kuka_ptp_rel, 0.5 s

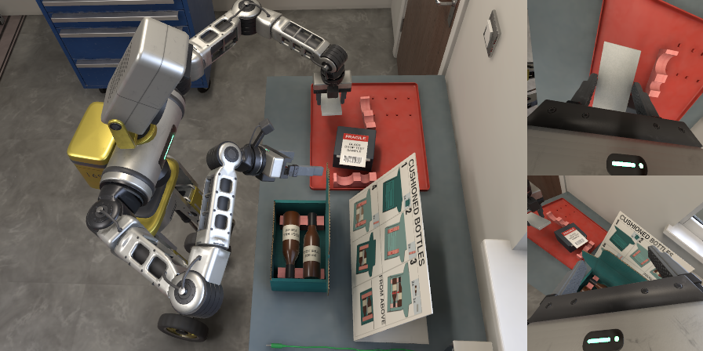R joints 101 32 -74 124 -121 77 31, 448 4 381, 73 42 -54, 68 -55 49, 110. L joints 86 66 -91 90 -97 89 128, 456 406 126, -2 11 -99, 97 24 0, 61. Torso joints 443. Base. Camera 587 -654 1438, -18 49 -85, 97 23 -7

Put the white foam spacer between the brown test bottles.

R: PTP_REL {A1 1.98, A2 -1.19, A3 -3.50, A4 1.83, A5 1.34, A6 -1.90, A7 -17.13}
L: PTP_REL {A1 -2.19, A2 4.44, A3 6.27, A4 12.42, A5 13.69, A6 -6.44, A7 16.36}
L: GRIP(61.1)
